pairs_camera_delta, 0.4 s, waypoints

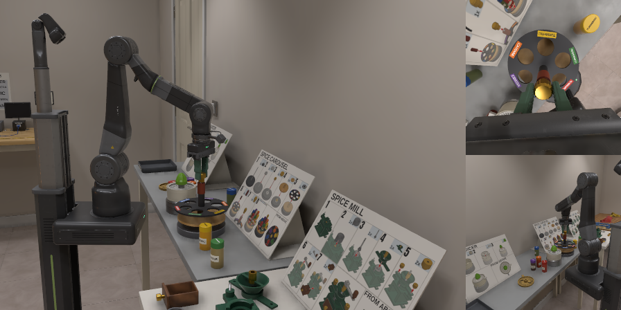R -113 72 1599, -2 97 23, -50 19 -85, 31. Camera 641, 2 -97 -22

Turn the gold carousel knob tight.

position x=+1 y=+0 z=+0 rotation rx=-0.9 ry=+48.6 rz=+11.2 grip=-30
